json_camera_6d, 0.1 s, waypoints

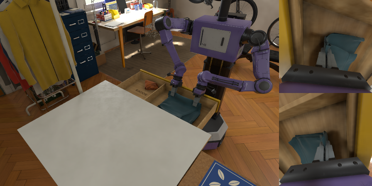R 263 9 1361, -18 91 38, 65 -19 74, 8. L 404 81 1253, -17 91 38, -64 19 -74, 8. Base. Camera 1567, -5 -80 -60
{"right": {"position": [0.263, 0.009, 1.361], "rotation": [-0.743, -0.377, 0.553, 0.646, -0.186, 0.740], "gripper": 0.008}, "left": {"position": [0.404, 0.081, 1.253], "rotation": [0.745, 0.375, -0.552, -0.644, 0.188, -0.741], "gripper": 0.008}, "base": [0.000, 0.000, 0.000]}

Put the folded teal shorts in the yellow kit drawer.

{"right": {"position": [0.265, 0.010, 1.364], "rotation": [-0.743, -0.377, 0.553, 0.646, -0.189, 0.740], "gripper": 0.004}, "left": {"position": [0.406, 0.083, 1.256], "rotation": [0.745, 0.372, -0.554, -0.643, 0.179, -0.745], "gripper": 0.004}, "base": [-0.001, 0.000, 0.000]}
